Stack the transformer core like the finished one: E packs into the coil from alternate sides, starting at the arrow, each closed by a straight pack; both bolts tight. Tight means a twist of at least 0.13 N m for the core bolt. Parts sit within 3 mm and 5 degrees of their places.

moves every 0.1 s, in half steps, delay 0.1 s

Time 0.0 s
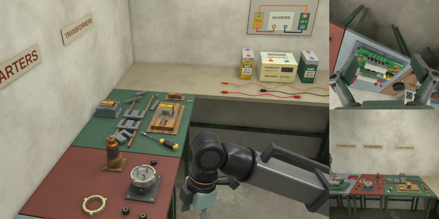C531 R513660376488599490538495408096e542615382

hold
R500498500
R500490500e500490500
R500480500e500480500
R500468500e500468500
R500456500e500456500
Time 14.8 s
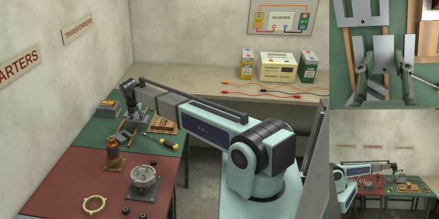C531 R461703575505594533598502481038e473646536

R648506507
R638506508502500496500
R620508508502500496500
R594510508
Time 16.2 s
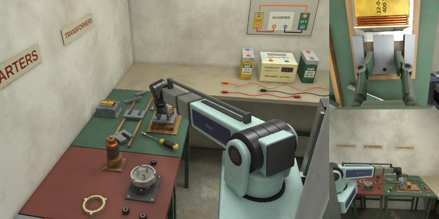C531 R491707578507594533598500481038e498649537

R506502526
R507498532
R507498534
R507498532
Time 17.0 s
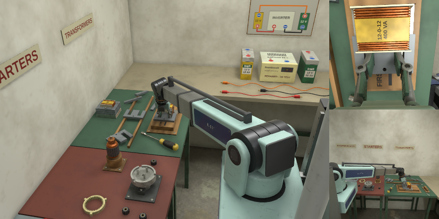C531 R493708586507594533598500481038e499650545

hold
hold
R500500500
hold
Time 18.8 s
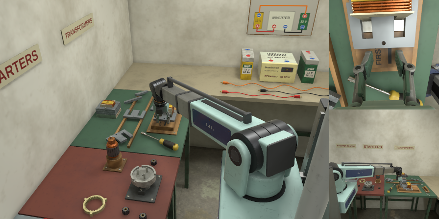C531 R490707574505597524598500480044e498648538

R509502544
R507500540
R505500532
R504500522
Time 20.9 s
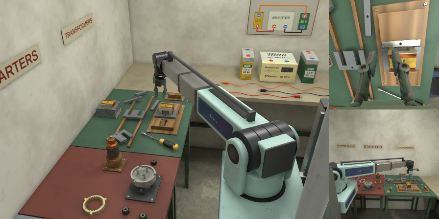C531 R486688614495598521596510475030e497632582

R477570642474506496500
R480576628472506495500
R484578608472506495500
R487568578480506498500
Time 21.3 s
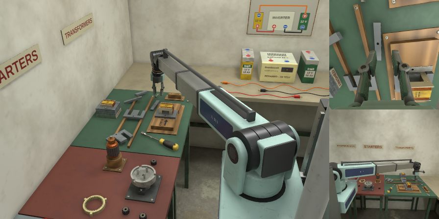C531 R483696633497599511596506471030e493638603

R491554552486504500500
R495536528
R498520512496502500500
hold
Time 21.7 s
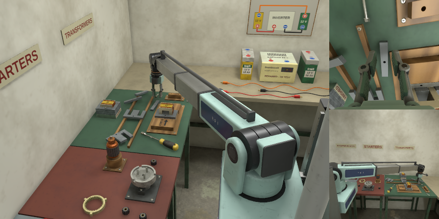C531 R481706643498600501595502469030e490646619

hold
hold
R500514500
R500528500
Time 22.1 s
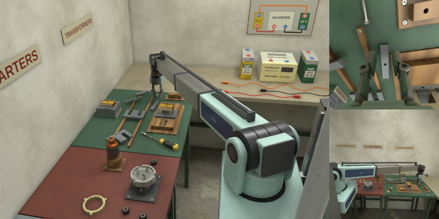C531 R481707643498600500595502468030e490647620

R500542500
R500544500
R500542500
R500534500
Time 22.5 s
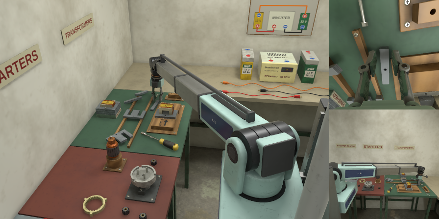C531 R481712643498600501595502468030e490651620

R500524500
hold
hold
hold
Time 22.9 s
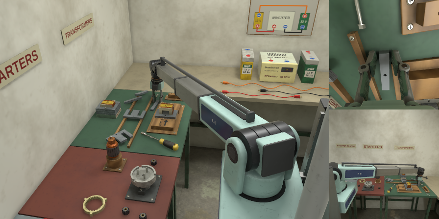C531 R481716643498600501595502468030e490656620

R500500500500500500470
hold
hold
hold
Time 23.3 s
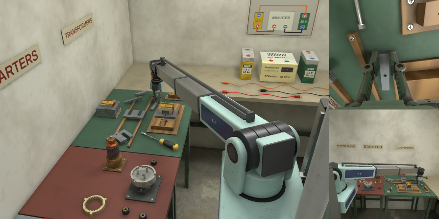C531 R481716643498600501595502468019e490656620

R500490500
R500474500
R500460500
R500452498
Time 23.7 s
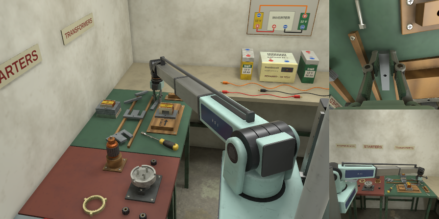C531 R481715644498600501595502468019e490655620

R500458500
hold
hold
hold
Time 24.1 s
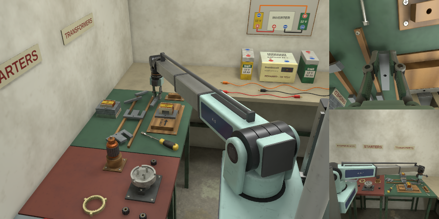C531 R481709643498600501595502468019e490649619

hold
R508488492500518502500
R520478482500538502500
R545462461506566504500
R567450441510590506500
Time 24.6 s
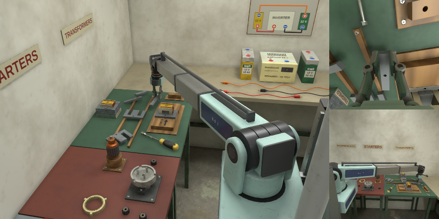C531 R482708643498600501592502462019e491648619

R587444422512608508500
R602444408508620508500
R608452398498626506500
R608462390488628504500
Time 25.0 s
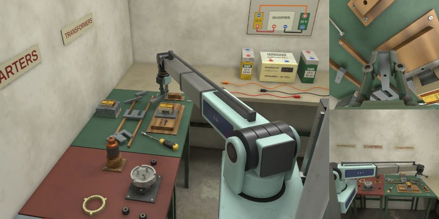C531 R494700633497600508562508422019e503641605

R604480388482624502500
R592500390482614500500
R570528401488582498500
R545550419492550498500
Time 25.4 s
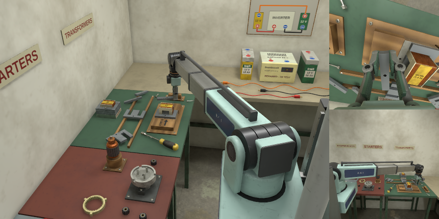C531 R509696616499600503502503400019e516637590

R521558440
R507554462
R500536480
hold
